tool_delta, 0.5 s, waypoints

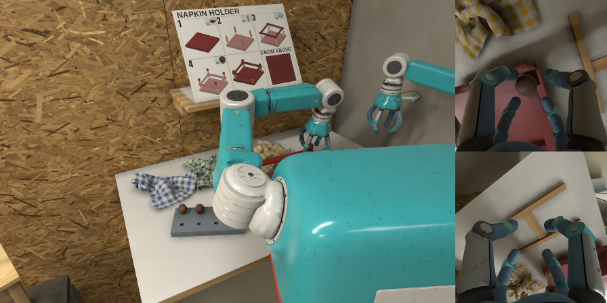R 524 430 912, 0 100 0, -79 0 -61, 51, tips 0 -32 123, 32 0 123, 0 32 123, -32 0 123. L 274 478 870, -7 97 22, 69 -11 71, 48, tips 0 31 123, 31 0 123, 0 -31 123, -30 0 123. Base. Camera 603, -2 49 87, 100 4 0

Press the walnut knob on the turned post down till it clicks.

R500500500500500500499t500500500i500500500m500500500r500500500 L507499501509484500499t500500499i500500500m500500500r500500499 B500500500
